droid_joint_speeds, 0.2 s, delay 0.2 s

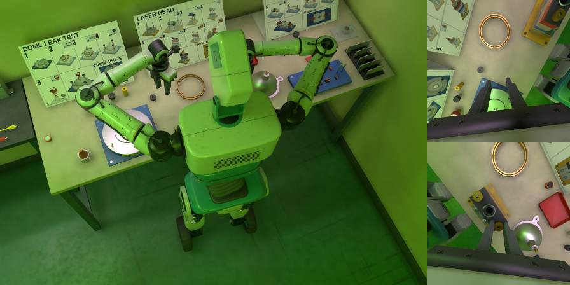R joints 102 47 -94 127 -81 89 -154, 345 -161 1008, 0 0 -100, 81 -59 0, 24. L joints 96 44 -82 116 -81 99 19, 391 167 1044, 0 0 -100, -80 -60 0, 40. Torso joints 398. Base. Camera -540 285 2506, 39 -16 -91, -28 -96 5

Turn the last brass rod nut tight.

[0.03, -0.02, -0.03, 0.01, 0.01, -0.02, 2.05, 0.90, 0.00, 0.00, 0.00, 0.00, 0.00, 0.00, 0.00, 0.69, 0.000, 0.000, 0.000, 0.00]
